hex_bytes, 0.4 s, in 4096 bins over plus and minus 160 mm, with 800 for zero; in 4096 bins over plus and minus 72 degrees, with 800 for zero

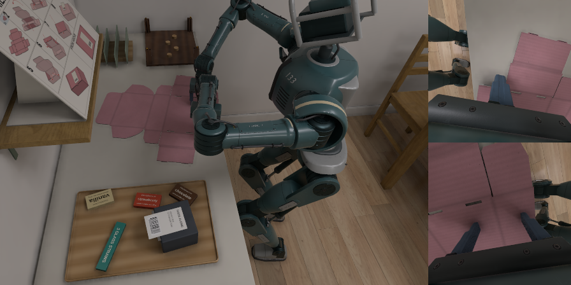R 3 939 1077, 0 100 0, 100 0 -6, 84. L 14 888 853, -2 99 -16, -100 -1 8, 0. Base. Camera 953, 4 74 67, 100 -6 0

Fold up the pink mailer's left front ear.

8008008008008008003C84C57F88DC7FD7417F9FFC800800800
